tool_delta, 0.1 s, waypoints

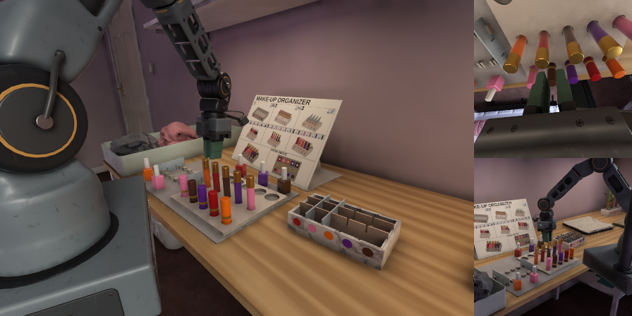R -80 214 661, -9 99 -9, 68 0 -74, 14. Base. Camera 358, -2 33 94, 100 5 0

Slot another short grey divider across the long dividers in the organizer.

R487448505501505500500 B500500500
